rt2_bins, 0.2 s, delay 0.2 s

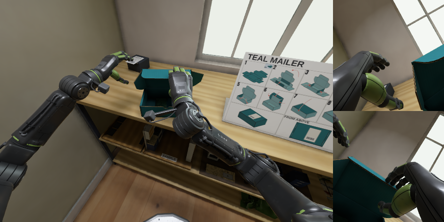R 546 -44 1039, 84 4 -55, 54 2 84, 47, tips 15 17 124, 21 78 126, 4 79 126, -13 77 121, -27 79 109. L 646 144 1048, 63 -49 -60, -57 23 -79, 84, tips 15 3 125, 21 -96 125, 4 -96 125, -13 -97 122, -27 -97 106. Base. Camera 104 -2 1321, 72 -3 -70, -4 -100 0

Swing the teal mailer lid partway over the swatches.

0 143 127 127 130 123 128 142 128 128 128 128 128 128 128 127 127 128 128 128 128 128 128 120 125 128 136 123 122 31 128 128 128 128 128 128 128 128 128 128 128 128 128 128 128 128 128 128
